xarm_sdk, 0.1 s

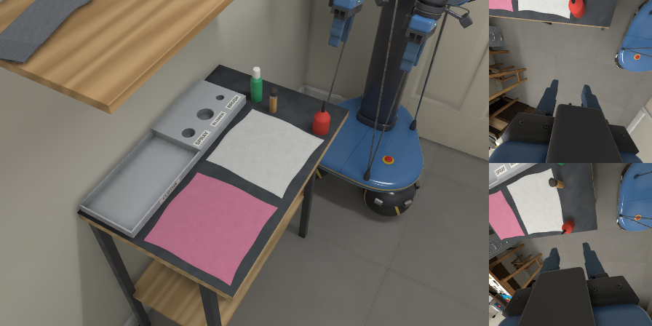R 467 -8 1046, 29 0 -96, -96 -1 -29, 47. L 465 189 1046, 29 1 -96, -96 -1 -29, 47. Base. Camera 1485 395 1794, -53 -38 -76, -56 83 -2
right.set_servo_cartesian([467.3, -7.7, 1046.2, -163.2, -0.2, -89.3])
right.set_gripper_position(425)
left.set_servo_cartesian([464.6, 189.5, 1046.2, -162.9, 0.2, -89.5])
left.set_gripper_position(425)
base.move(0.0, 0.0, 0.0)

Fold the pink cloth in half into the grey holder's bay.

right.set_servo_cartesian([467.2, -7.4, 1046.3, -163.2, -0.2, -89.2])
left.set_servo_cartesian([464.7, 189.4, 1046.0, -162.9, 0.2, -89.4])
base.move(1.1, 2.8, -0.3)
